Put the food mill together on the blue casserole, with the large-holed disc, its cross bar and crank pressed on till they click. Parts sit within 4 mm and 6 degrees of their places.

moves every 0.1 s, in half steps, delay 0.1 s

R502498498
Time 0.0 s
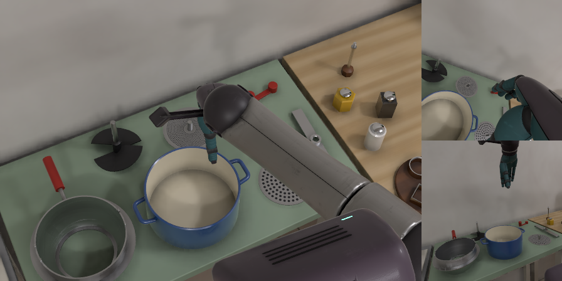C556 R504750430500600500490500599096t515488623i521606624m504606625r487607622l472604602e567685336

hold
Ri501500500r500489501l500498501
Ri502500500m501500500r500458494l502476507
Rm502500500r502436467l506446496
Rm502500500r503448447l507438468
Ri501500500r502475456l504461454
Rl502488462
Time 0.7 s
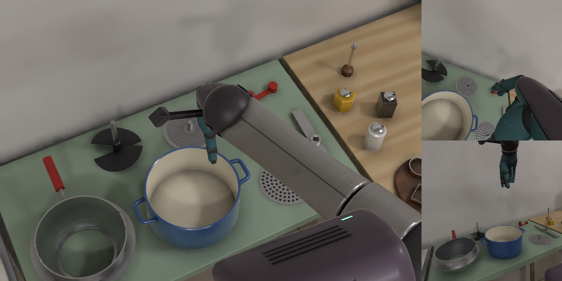C556 R503750430500600500490500599096t515488623i523606624m506606625r489543592l477551599e567685336

hold
Rt500501500i500499500m500499500r500501495l501500494
R498504500t500512501i500485501m500488500
R490510500i500485501l500500499
R471522501498500500500t500515501i500487500m500488500
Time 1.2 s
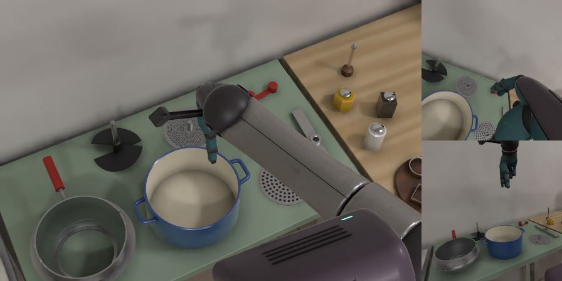C556 R503750430500600500490500599096t515491624i524601625m506603625r490540567l479539560e567685336

R453534502494500499500t500513500i500489500m500488500
R431550503492498501500t500514500i500488500m500488500
R412564503490498500500t500513500i500488500m500488500
R400574503490498500500t500512500i500488500m500488500
R392580504490498498500t500510500i500488500m500488500
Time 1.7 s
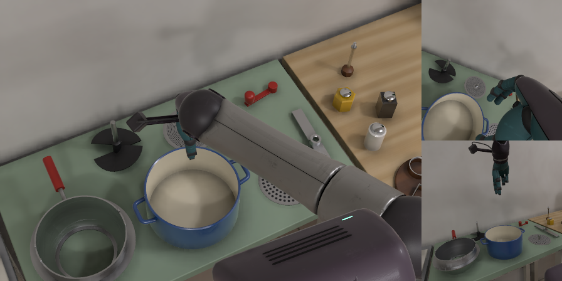C556 R493758430501600496489504599054t515513624i524579625m506583625r490540567l479539560e562685347

R390582504490498498500t500509500i500489500m500488500
R390584504490500500500t500509500i500495500m500493500
R392584502490500500500t500503500i500497500m500495500
R394586502490498500500t500503500m500496500
R396586503490498500500t500503499i500497499m500497499r500500499
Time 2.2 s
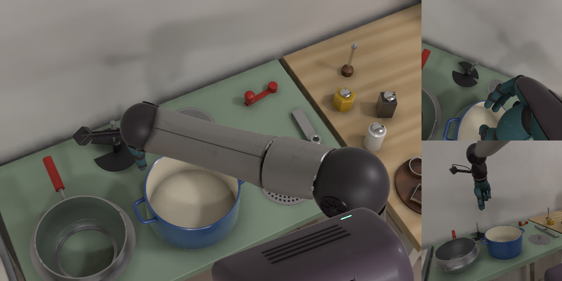C556 R469775431502599488489512599027t515526624i524566625m506568625r490540567l479539560e546691367

R396588503490498500500t501513497i499493498m500494498r500500497l500500498
R398590503490498500500t500504499i500498499m500498499r500500499l500500499
R402594504490498500500t501509498i500496499m500495499r500500498l500500498
R412590503490500500500t499494501i501504501m500502501r500500501l501500501
R429584502492500501500
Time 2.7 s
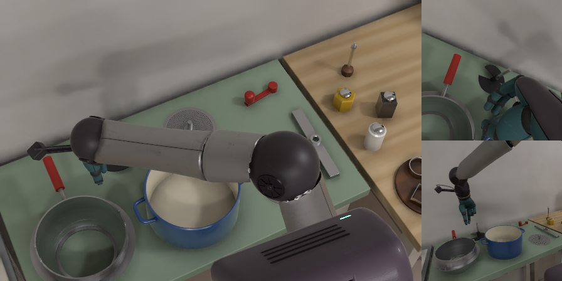C556 R447794432503598480487520597014t515534623i523562624m506563624r490540565l478539558e527704382

R449568500494500501500t499493502
R470550499l500500501
R484530499498500502500
hold
hold
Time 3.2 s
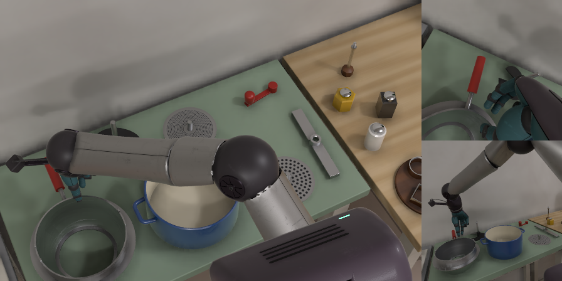C556 R436808433503597475487525596022t515528624i524565625m506565625r490540566l479539560e517715387

R502500498
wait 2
R502498498
hold
R503496496
hold
R505496497
hold
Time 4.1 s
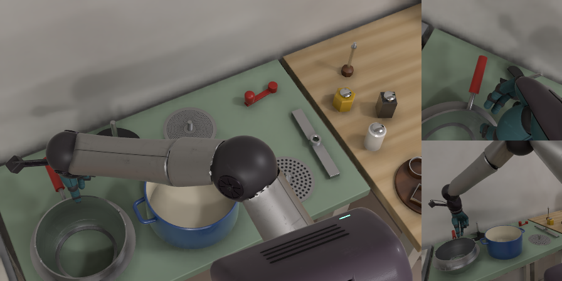C556 R436808433503597475487525596022t515528624i524565625m506565625r490540566l479539560e516715388

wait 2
R502506498
R502514500
R502530500
R502540500t500506500i500496500m500496500
R502538498
